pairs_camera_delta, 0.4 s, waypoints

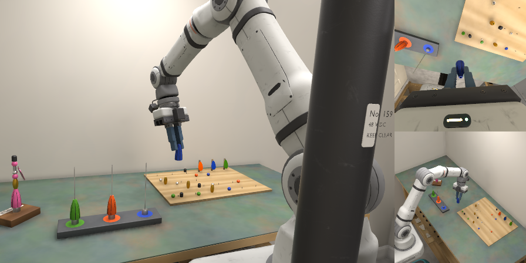R -63 46 870, 20 98 -5, 65 -9 75, 17. Base. Camera 376, 6 -99 -15

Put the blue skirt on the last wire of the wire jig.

position x=-76 y=-17 z=-112 rotation rx=-1.1 ry=+10.2 rz=+1.8 grip=-17 | base forward=+0 left=+0 turn_left=+0.0
